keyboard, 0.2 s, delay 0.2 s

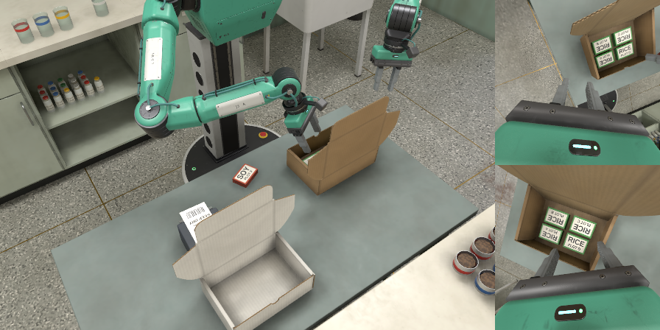R 151 915 929, 38 92 -10, -43 8 -90, 78. L 381 841 1071, -12 97 -22, -99 -13 -5, 35. Base. Camera 1048, -3 74 67, 100 5 0

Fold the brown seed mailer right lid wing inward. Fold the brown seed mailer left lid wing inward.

R> a20 r17 s16 q7 l2 x8 L> d3 r3 s10 k3 e7
